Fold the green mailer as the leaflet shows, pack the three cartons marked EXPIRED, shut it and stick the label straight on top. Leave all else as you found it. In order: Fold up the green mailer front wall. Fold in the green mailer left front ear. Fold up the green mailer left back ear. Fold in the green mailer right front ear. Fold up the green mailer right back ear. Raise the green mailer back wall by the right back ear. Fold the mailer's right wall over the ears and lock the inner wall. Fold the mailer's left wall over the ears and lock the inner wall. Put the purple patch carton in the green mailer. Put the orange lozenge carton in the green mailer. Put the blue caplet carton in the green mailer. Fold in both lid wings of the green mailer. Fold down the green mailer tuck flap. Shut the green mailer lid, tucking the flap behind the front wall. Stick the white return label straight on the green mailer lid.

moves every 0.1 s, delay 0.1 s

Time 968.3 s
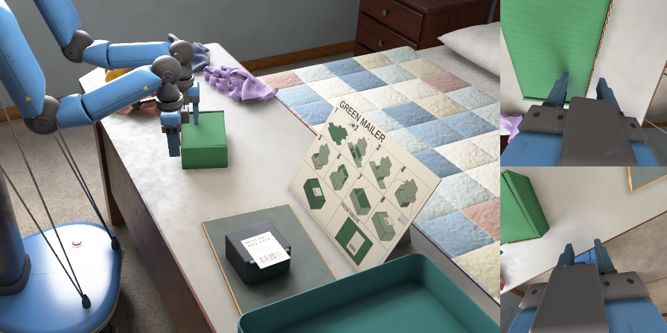C534 R448721586503600500508500400040e371685569 L448738651500600500400500492055e370681666

hold
hold
L500477500
L500454500
L501463500
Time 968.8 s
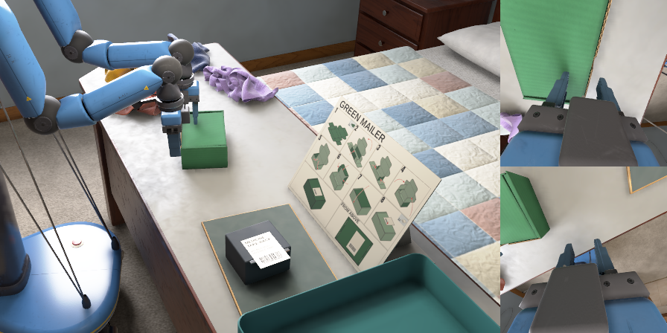C534 R448721586503600500508500400040e371685569 L447735651499600500400499492055e370682666

R499499500 L499486500
hold
hold
hold
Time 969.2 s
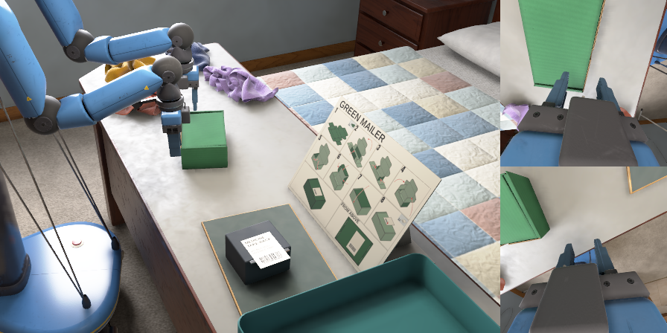C534 R448721586503600500508500400040e371685569 L448725651499600500400499492055e371681666

B501494500
B504483499
B507470497
B510460496
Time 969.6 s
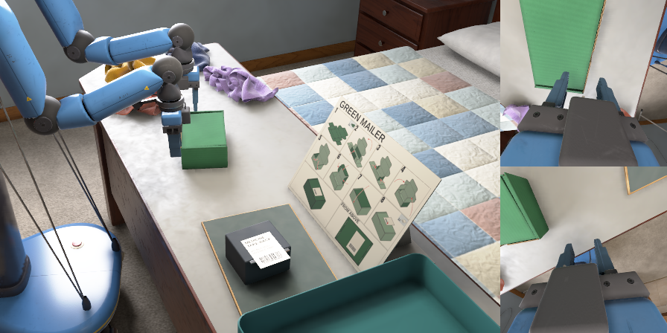C534 R449721584503600500508499400040e372685566 L448725649499600500400499492055e372681663

B512451496
B513444496
B514441495
B514440495
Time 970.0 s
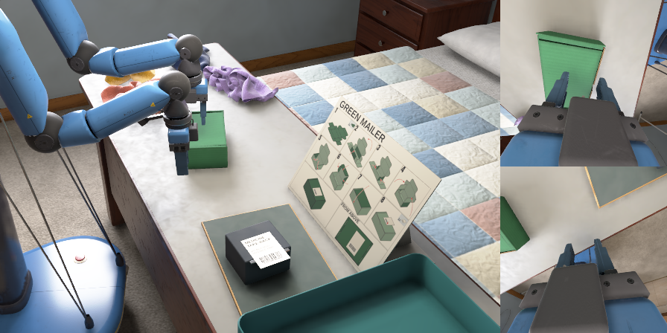C534 R456721561503600500507500400040e379685545 L457725626499600500400499493055e380681642

B514441495
L500500500 B513443495
B512449496
B510457497
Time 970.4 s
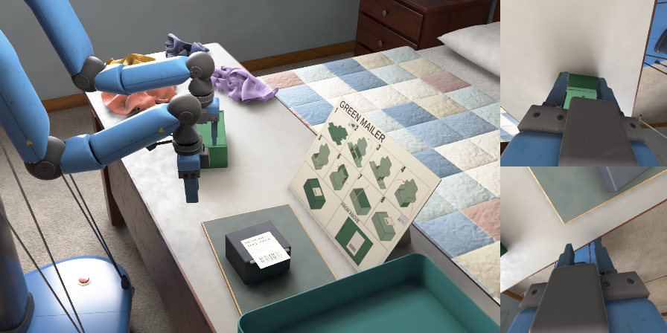C534 R464721533503600500505500400040e387685519 L466725598499600500400499495055e390681616

B508466497
L499500503499500500500 B505477498
B503489499
B502495499
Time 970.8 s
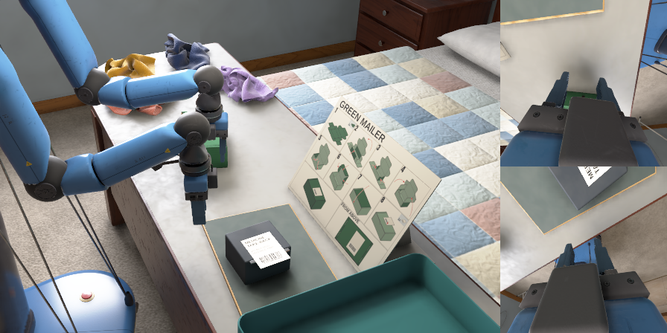C534 R469721516503600501504501400040e392685503 L472725581498600500400498496055e395681600

B506490499
B512479498
L501500497 B518467497
B523458495
